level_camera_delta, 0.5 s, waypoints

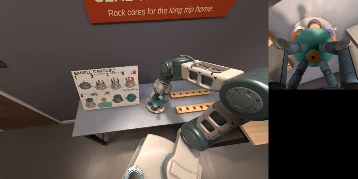R 166 583 353, 0 100 0, -46 0 89, 43, tips 0 -31 157, 30 0 158, 0 31 158, -31 0 157. Base. Head 31 55. Camera 714, 0 82 57, 100 0 0

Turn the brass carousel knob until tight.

R500500499500377500501t500499500m500500500r500500500 E498500
